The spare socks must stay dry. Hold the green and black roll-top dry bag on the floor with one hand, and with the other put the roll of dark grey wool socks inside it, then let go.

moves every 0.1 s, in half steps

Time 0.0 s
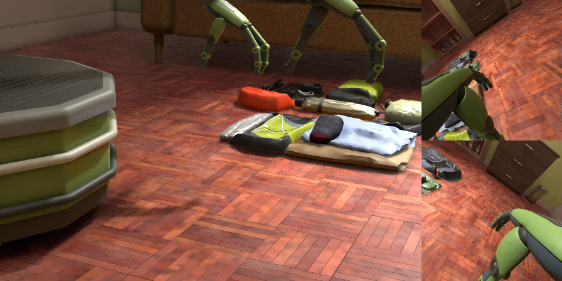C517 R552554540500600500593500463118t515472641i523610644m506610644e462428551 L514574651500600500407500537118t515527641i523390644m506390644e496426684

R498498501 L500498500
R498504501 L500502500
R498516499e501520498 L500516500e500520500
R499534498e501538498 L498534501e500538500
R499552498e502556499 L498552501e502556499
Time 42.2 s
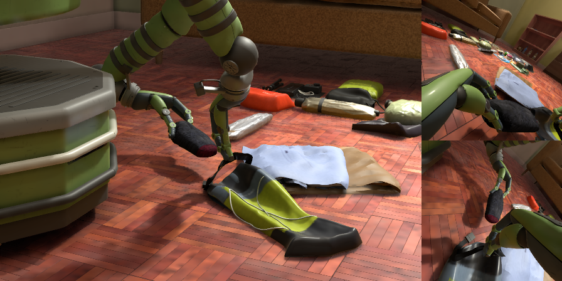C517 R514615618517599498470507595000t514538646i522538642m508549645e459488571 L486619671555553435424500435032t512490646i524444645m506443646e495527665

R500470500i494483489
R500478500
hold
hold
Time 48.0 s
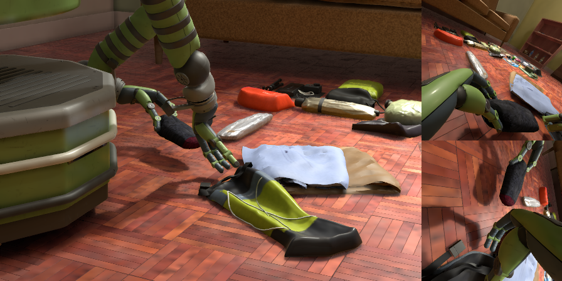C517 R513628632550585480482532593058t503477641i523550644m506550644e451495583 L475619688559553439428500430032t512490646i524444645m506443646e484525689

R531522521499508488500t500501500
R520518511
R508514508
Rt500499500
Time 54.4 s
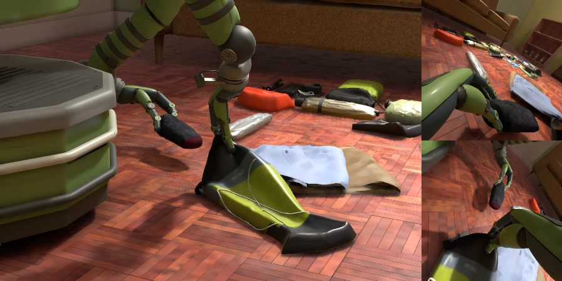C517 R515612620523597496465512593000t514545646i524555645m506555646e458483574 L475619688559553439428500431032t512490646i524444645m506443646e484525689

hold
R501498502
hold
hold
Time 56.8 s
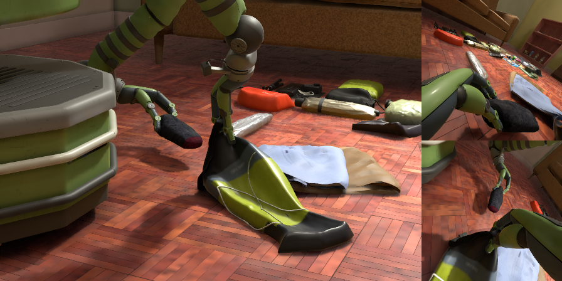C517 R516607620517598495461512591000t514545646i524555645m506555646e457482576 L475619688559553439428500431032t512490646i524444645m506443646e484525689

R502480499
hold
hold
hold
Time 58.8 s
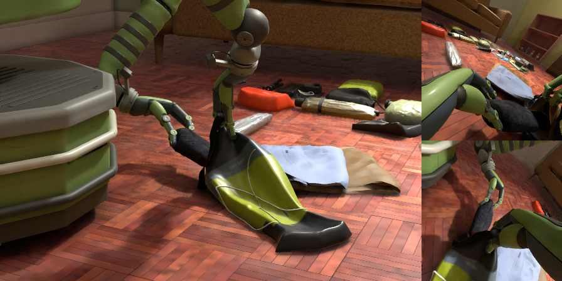C517 R516604619515599493460512591000t514545646i524555645m506555646e457481576 L488619654558555439427500431032t512490646i524444645m506443646e483516697

L527502461
L527506463
L524508466
L523508469
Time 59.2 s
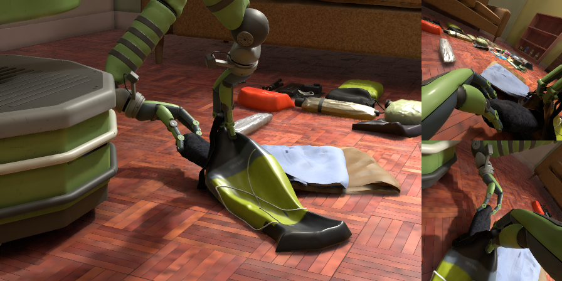C517 R516604620515599493460512591000t514545646i524555645m506555646e457481577 L492620648558554439427500431032t512490646i524444645m506443646e485517694

L518506476
L514504482
hold
hold
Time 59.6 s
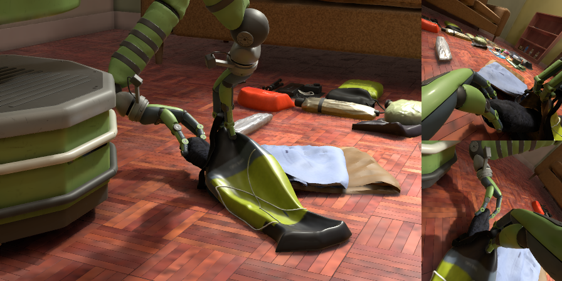C517 R516604619515599493460512591000t514545646i524555645m506555646e457481577 L494621645558554439427500431032t512490646i524444645m506443646e486517692

hold
R498498501 L503500495
R498500501 L506500490
R498504501 L512504482
R496506501 L516506477
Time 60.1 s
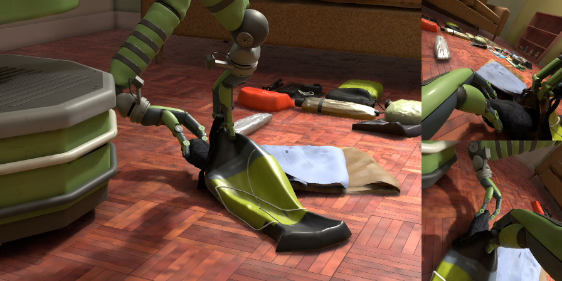C517 R516605620515599493460512591000t514545646i524555645m506555646e457482577 L495622643558554439427500431032t512490646i524444645m506443646e487518691

R496506499 L519510470
R496506501 L520510467
R496508501 L522510467499500498500
R496508501 L523510469
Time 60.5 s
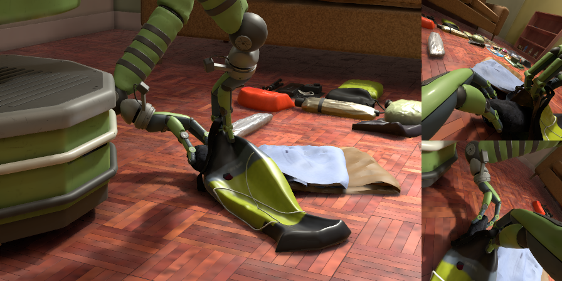C517 R515607620515599493460512591000t514545646i524555645m506555646e457483577 L499624637558554439427500431032t512490646i524444645m506443646e488520688

R496508501 L523512469497502497500
R496508501 L523512469497502497500
R496508501 L524510468496502495500
R496506501 L523510469496502495500
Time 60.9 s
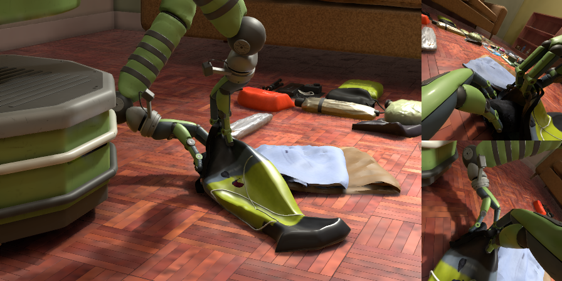C517 R514609620515599493460512591000t514545646i524555645m506555646e457484577 L503626631558552437427500432032t512490646i524444645m506443646e488522685

R498504501 L521510469495500495500
R498502501 L521510471
L516508477497500497500
L512506484
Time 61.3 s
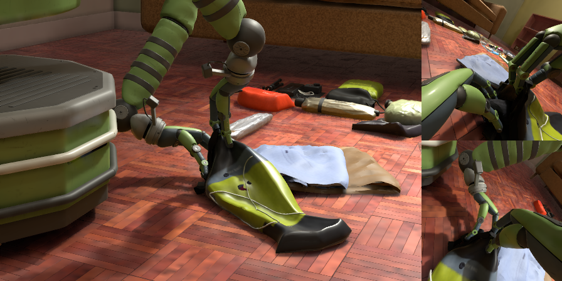C517 R514609620515599493460512591000t514545646i524555645m506555646e456485577 L506628627559549436427500432032t512490646i524444645m506443646e488525682

L506502490i497514494
hold
hold
hold
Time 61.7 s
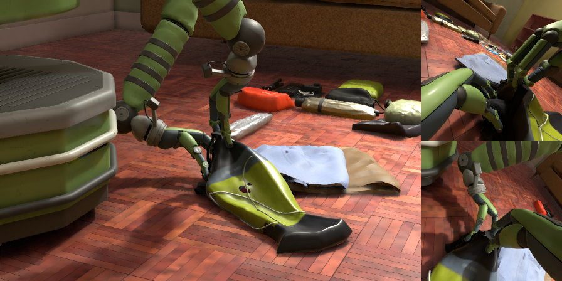C517 R514609620515599493460512591000t514545646i524555645m506555646e456485577 L507628626559549436426500432032t512490646i524444645m506443646e488526681

hold
hold
hold
hold
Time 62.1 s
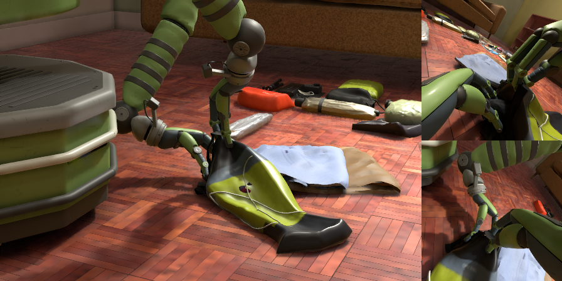C517 R514609620515599493460512591000t514545646i524555645m506555646e456485577 L507628626559549436426500432032t512490646i524444645m506443646e489526681

hold
hold
Lt503487503i498507497m500504497
Lt502504503i500485500m500484500
Lt502520500i500466499m500472499
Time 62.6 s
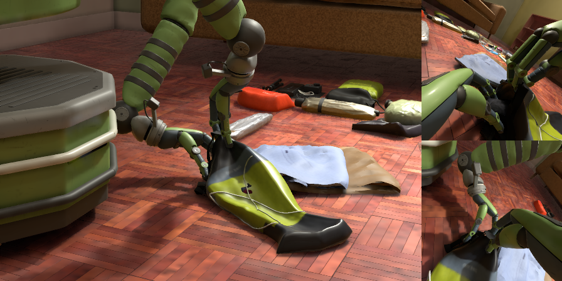C517 R514609620515599493460512591000t514545646i524555645m506556646e456485577 L507628626559549436426500432046t514494649i524433646m507432646e489526681

Lt502518498i498470499m499468498
Lt501522494i498472497m499475497
Lt500510497i498481497m500488499
Lt500504499i499486497
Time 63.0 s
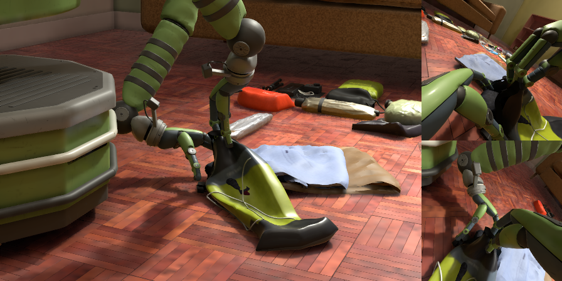C517 R514609620515599493460512591000t514545646i524555646m506556646e456485577 L507628626559549436426500432099t515516644i522400643m506403644e489526681

hold
Lt500499500m500501500
Li501499500
Li501502501
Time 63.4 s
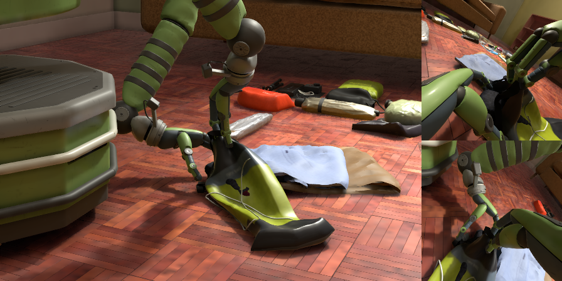C517 R514609620515599493460512591000t514545646i524555646m506556646e456485577 L507628626559549436426500432100t515515645i522397642m506404644e488526681

Li501503501
Li501504501
Li501504501
Li500504501
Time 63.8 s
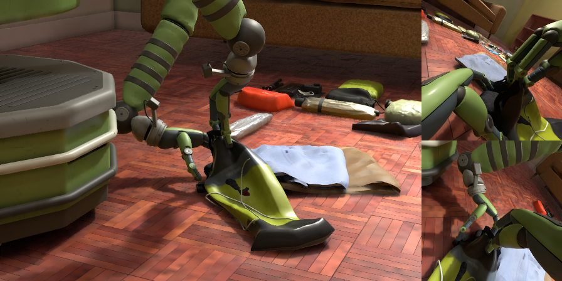C517 R514609620515599493460512591000t514545646i524555646m506556646e457485577 L507628626559549436427500432097t515515645i523402643m506404644e488526681

hold
hold
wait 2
L501498502
L494496510
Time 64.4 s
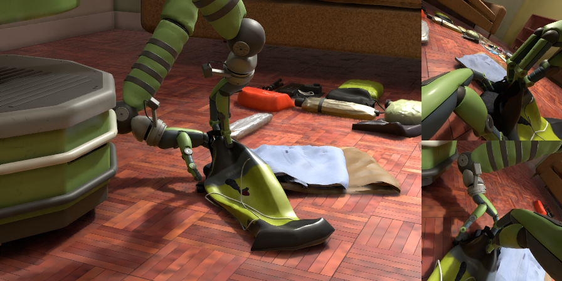C517 R514609620515599493460512591000t514545646i524555646m506556646e457485577 L507628626559549436426500432096t515515644i523404644m506404644e488526681

L487496522
L479494537e496494516
L472492549
L473490553502502493500
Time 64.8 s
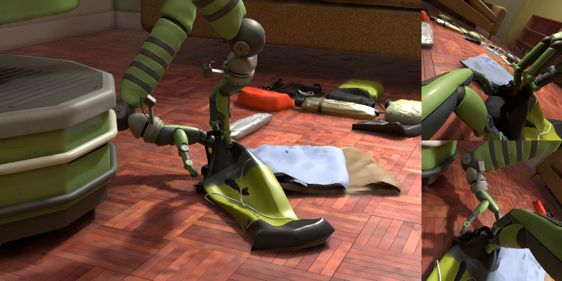C517 R514609620515599493460512591000t514545646i524555646m506556646e457485577 L504628631559549436426501432096t515515644i523404644m506404644e488525683

L481488553505502486500
L496486547510504476500
L509486541514504469500e466520526
L516486537518504462500e453528534
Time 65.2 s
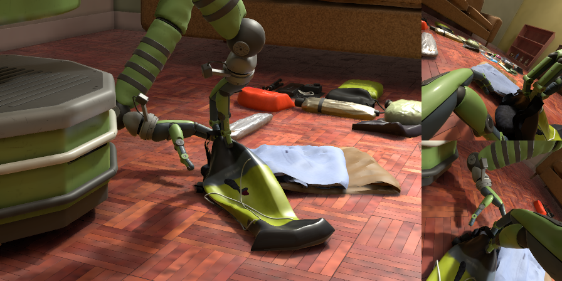C517 R514609620515599493460512591000t514545646i524555646m506556646e457485577 L503626640563545437426512434096t515515644i523404644m506404644e484526687

L520486536518504460500e444530538
L519486530515504465500e452526530
L513488523511504474500e463518523
L508494512508502483500e477512515
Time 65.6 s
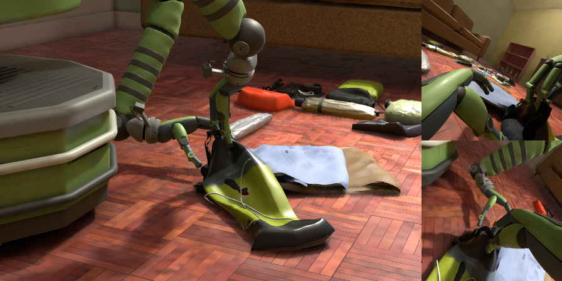C517 R514609620515599493460512591000t514545646i524555646m506556646e457485577 L507623645571536439429534438096t515515644i523404644m506404644e476530693

hold
hold
L500496500
hold
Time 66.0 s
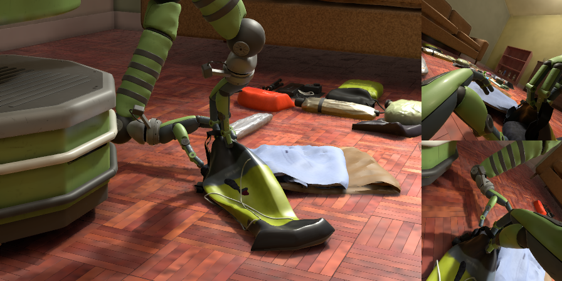C517 R514609620515599493460512591000t514545646i524555646m506556646e457485577 L507623646572534439430537439096t515515644i523404644m506404644e475531694

hold
L502500501
L506502500e490502507
L512504497e486504510
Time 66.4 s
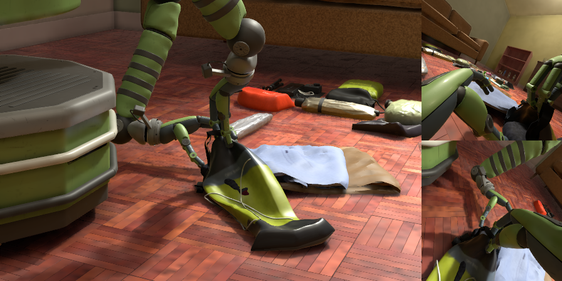C517 R514609620515599493460512591000t514545646i524555646m506556646e457485577 L508623646572534439430538439096t515515644i523404644m506404644e474531694

L516506491e484506511
L518506483e492508500
L518504476
L519500470
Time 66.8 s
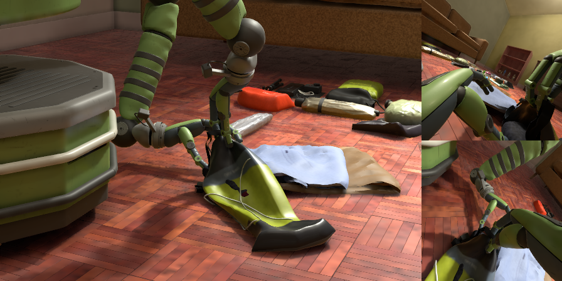C517 R514609620515599493460512591000t514545646i524555646m506556646e457485577 L511624643572534439430537439096t515515644i523404644m506404644e473533695

L520500467
L520498466
L520498466
L518500468t500500501
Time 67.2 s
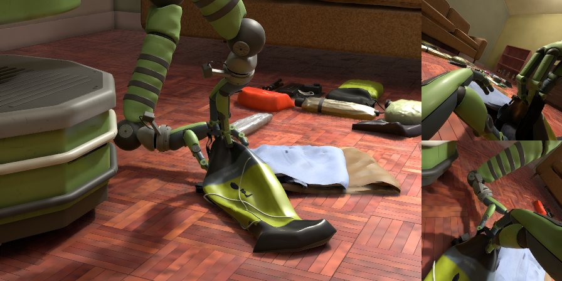C517 R514609620515599493460512591000t514545646i524555646m506556646e457485577 L514624637572534439430537439096t515515645i523404644m506404644e475533692

L518500466
L520498466
L520498466t501498500
L518498468500498500500
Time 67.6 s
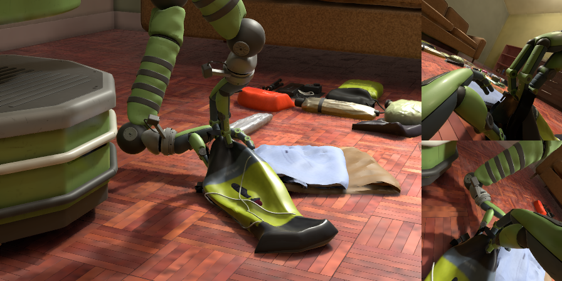C517 R514609620515599493460512591000t514545646i524555646m506556646e457485577 L517625632572534439430538439096t515514645i523404644m506404644e476535689

L516498469
L513498473
L511498480
L508498490t500501500
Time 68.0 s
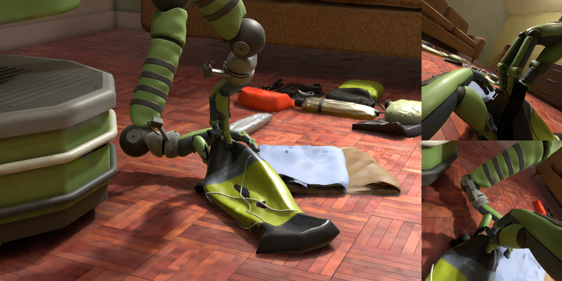C517 R514609620515599493460512591000t514545646i524555646m506556646e457485577 L520625627572535440431537438095t515514645i523404644m506404644e478536686

Lt500501499
hold
hold
hold
R498498499 L503498495
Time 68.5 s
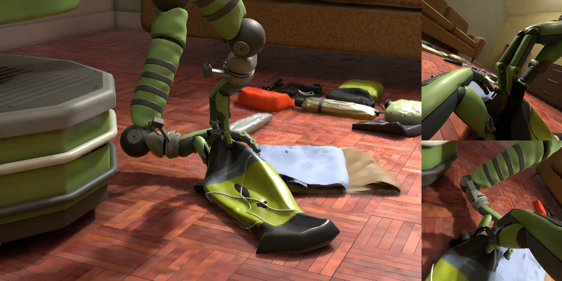C517 R514609620515599493460512591000t514545646i524555646m506556646e457485577 L520625627572535440431537438096t515515644i523404644m506404644e478536686

R495498497 L505498488501502498500
R493496496 L509496479503502495500
R492496494 L511496474502502493500t500500501
R490494492 L514496469502502491500
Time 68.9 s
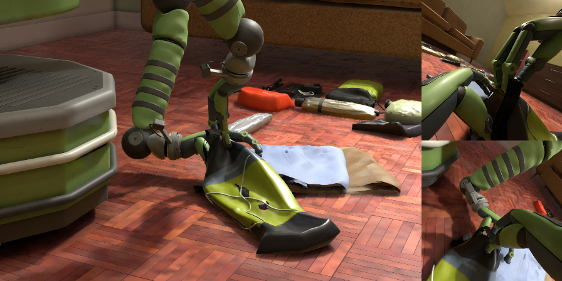C517 R513609620515599493460512591000t514545646i524555646m506556646e457484577 L521625625572534439431539439096t515515644i523404644m506404644e479536684

R490496492 L514496469502502491500
R492496494 L511496474502500493500t501499500
R492498494 L509496481503500495500
hold
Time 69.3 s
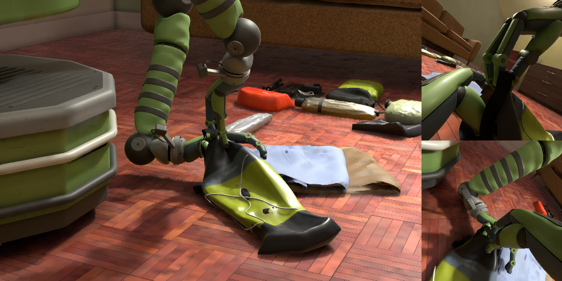C517 R512609618515599493460512591000t514545646i524555646m506556646e457482577 L523624620573531439432543440096t515514645i523404644m506404644e479538680

hold
L501498498
R500496500
hold
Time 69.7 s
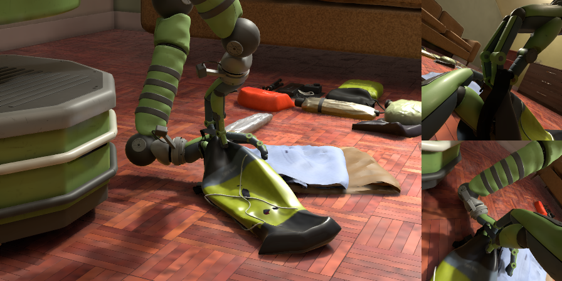C517 R511609618515599493460512591000t514545646i524555646m506556646e457481577 L524624619573531439432544441096t515514645i523404644m506404644e479539680

hold
hold
L496496507
L490496517
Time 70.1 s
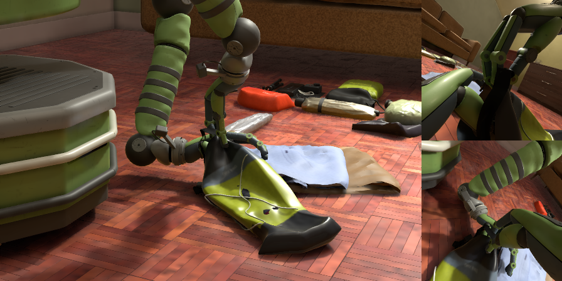C517 R511609618515599493460512591000t514545646i524555646m506556646e457481577 L524624618573531439432544441096t515514645i523404644m506404644e479538680

L482494532
L475492544
L469492554t499500500
L467490561499500498500e470492548
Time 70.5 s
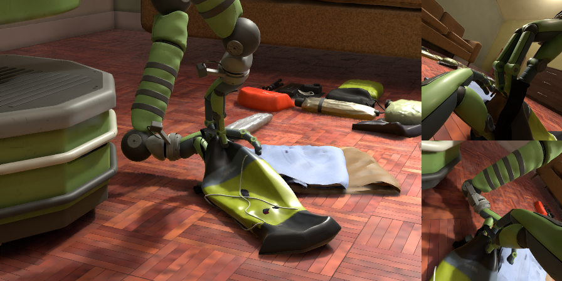C517 R511609618515599493460512591000t514545646i524555646m506556646e457481577 L520623626573531439432544441096t515514645i523404644m506404644e478537684

L466490563e458492559
L465488568e446490569
L465484574e444482574
L463478583e452474567
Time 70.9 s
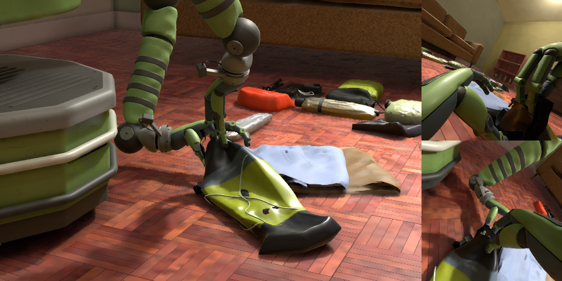C517 R511609618515599493460512591000t514545646i524555646m506556646e457481576 L515622636573531439433544441096t515514645i523404644m506404644e470535695

L462474587
L464474587e460466559
L472478570e455472554
L479484551e460482542
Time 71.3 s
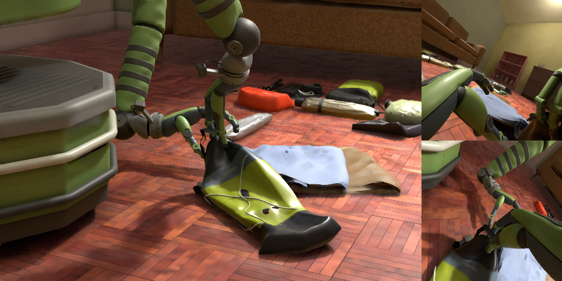C517 R511609618515599493460512591000t514545646i524555646m506556646e457481576 L508618652573531439433544441096t515514645i523404644m506404644e463529706

L489490526
L495494512
hold
hold
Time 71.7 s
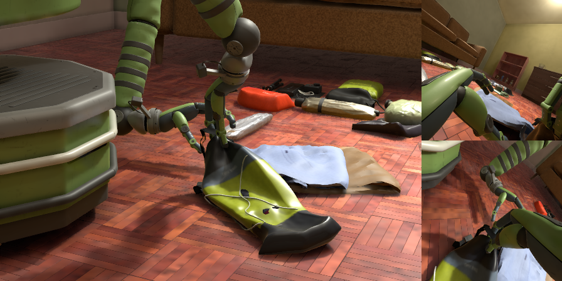C517 R511609618515599493460512591000t514545646i524555646m506556646e457481576 L507617656573531439432544441096t515514645i523404644m506404644e460528709

hold
R500500500502500499500 L501494504501500504500
R501504502 L505490509505500509500
R499512502 L507480519509500518500
R499518504504498499500 L511474526511500526500
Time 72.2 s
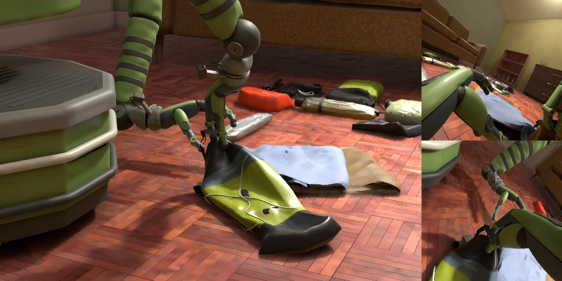C517 R512610618515599494460512591000t514545646i524555646m506556646e457482576 L507616657572536440430542442096t515514645i523404644m506404644e462524711

R500524506 L513464534516500535500
R500530508505500496500 L516460537517500539500
R500532508505500496500e505538486 L518458541520500542500
R500534506507500496500 L518460541520500542500
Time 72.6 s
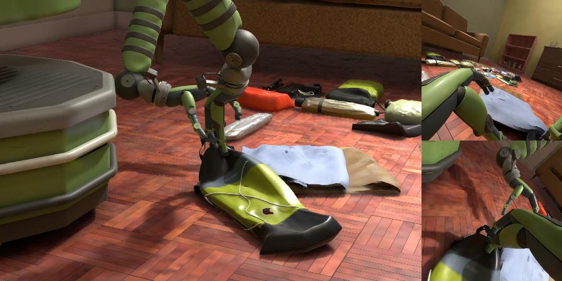C517 R512615620516599496460510591000t514545646i524555646m506556646e457488575 L510611664562556445422531445096t515514645i523404644m506404644e469504716

R502532506 L518458541521500544500
R502532508505500496500 L518458541519500545500
R502530506506500498500 L519458540519500545500
R502524506506500498500 L519460540518500543500
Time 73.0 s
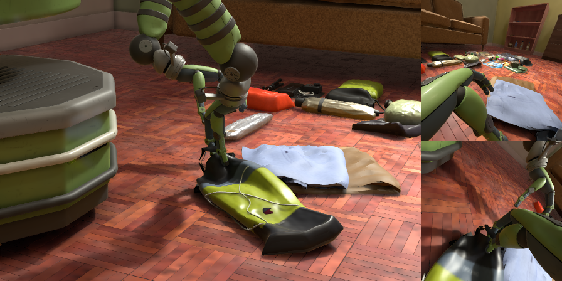C517 R512621621518598499460508591000t514545646i524555646m506556646e457495573 L512605671544577453416516448096t515514645i523404644m506404644e477480714

R499518504 L518464536519500540500
R499512504 L517468533516500535500
L513474523512500528500
L509480516509500518500
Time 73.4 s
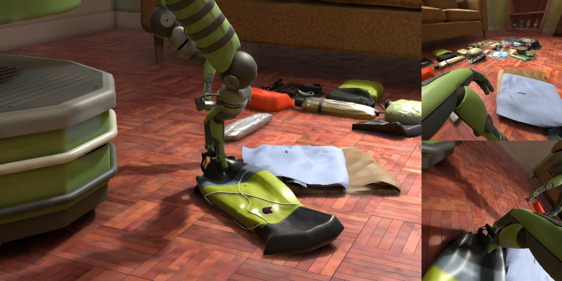C517 R512624622518598501460506591000t514545646i524555646m506556646e457499572 L514601677527588461414504449096t515514645i523404644m506404644e482462708

L505488509
hold
L500496500501500502500
hold
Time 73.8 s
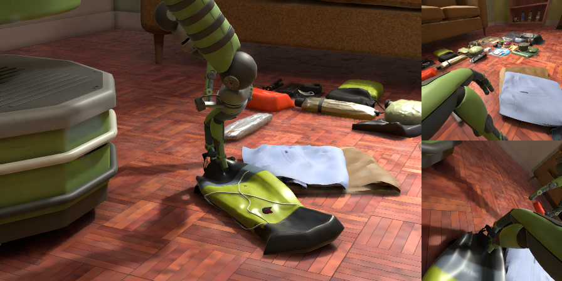C517 R512624622518598501460506591000t514545646i524555646m506556646e457499572 L515600679522591464414500449096t515514645i523404644m506404644e483458706

hold
L500498500
Rt497488500i498509499m500510498
Rt494470500
